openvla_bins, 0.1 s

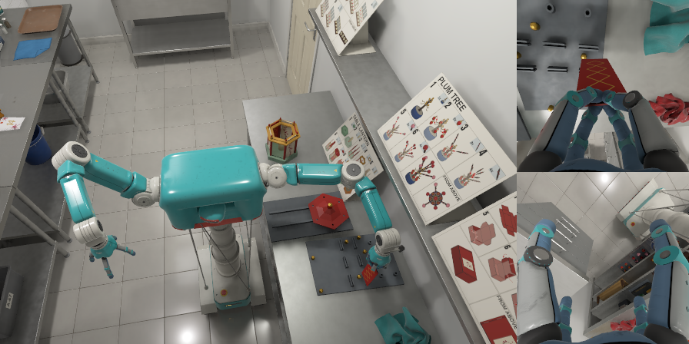R -533 309 1217, 0 59 81, 99 -13 10, 126, tips 0 -73 123, 72 0 123, 0 72 123, -72 0 123. L 485 392 1388, 2 68 73, 84 38 -38, 0, tips 0 6 123, 7 0 122, 0 -7 123, -8 0 122. Base. Camera 2451, 0 -59 -81

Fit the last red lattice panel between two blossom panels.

128 128 128 128 128 128 255 128 128 128 128 128 128 128 128 128 128 128 128 116 131 114 129 119 117 0 128 128 128 128 128 128 128 128 128 128 128 128 128 128 128
